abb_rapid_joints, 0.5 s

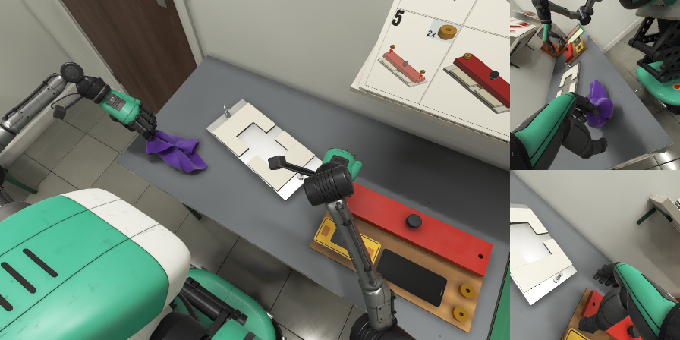R joints 77 46 -33 119 55 -104 41, 550 -187 137, -1 -1 -100, 100 9 -1, 80, tips 15 -1 125, 21 94 125, 4 94 126, -13 95 122, -27 92 108. L joints 49 92 -23 103 129 -83 -74, 453 367 79, 5 -1 -100, -8 100 -1, 45, tips 15 -17 124, 21 -77 126, 4 -77 125, -13 -77 121, -27 -80 109. Torso joints 104. Base. Camera 250 -245 783, 33 31 -89, 52 -85 -10
T_ROB_R: MoveAbsJ [77.4,46.0,-32.7,119.3,54.6,-104.0,41.0], vmax, fine, tool0;
T_ROB_R: g_MoveTo 79.5;
T_ROB_R: Set_thumb [14.7,-0.8,124.6];
T_ROB_R: Set_index [21.5,93.7,125.0];
T_ROB_R: Set_middle [3.7,93.7,125.6];
T_ROB_R: Set_ring [-12.6,95.0,121.6];
T_ROB_R: Set_little [-26.8,92.2,108.0];
T_ROB_L: MoveAbsJ [49.4,92.1,-23.2,102.9,128.6,-83.0,-74.2], vmax, fine, tool0;
T_ROB_L: g_MoveTo 45.4;
T_ROB_L: Set_thumb [14.9,-16.7,124.2];
T_ROB_L: Set_index [21.4,-76.9,125.9];
T_ROB_L: Set_middle [4.5,-77.3,125.2];
T_ROB_L: Set_ring [-12.6,-77.2,121.3];
T_ROB_L: Set_little [-27.5,-79.6,109.5];
Set_torso [104.2];
Set_base [0.0,0.0,0.0];

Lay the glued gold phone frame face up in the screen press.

T_ROB_R: MoveAbsJ [68.2,41.8,-31.3,114.8,48.6,-102.1,36.6], vmax, fine, tool0;
T_ROB_R: Set_thumb [15.1,0.1,124.4];
T_ROB_R: Set_middle [3.7,93.9,125.6];
T_ROB_R: Set_ring [-12.6,94.8,121.1];
T_ROB_R: Set_little [-27.5,95.6,106.4];
T_ROB_L: MoveAbsJ [44.8,80.5,-20.4,97.8,118.5,-88.1,-71.7], vmax, fine, tool0;
T_ROB_L: Set_thumb [15.0,-16.2,124.4];
T_ROB_L: Set_index [21.4,-77.1,125.9];
T_ROB_L: Set_middle [4.1,-77.3,125.4];
T_ROB_L: Set_little [-28.1,-79.5,109.3];
Set_torso [153.8];
Set_base [0.1,0.0,0.0];
